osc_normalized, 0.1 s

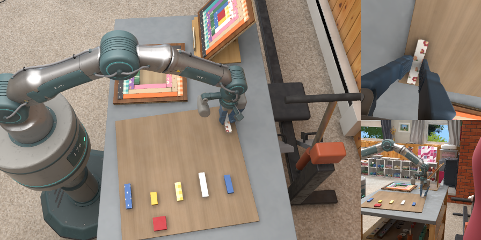R 706 182 22, -6 -3 -100, -95 -32 6, 20. Base. Camera 693 -458 1163, -12 47 -88, 98 18 -4

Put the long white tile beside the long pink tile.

[-0.002, -0.002, 0.009, 0.000, 0.000, 0.000, 0.68, 0.000, 0.000, 0.000]
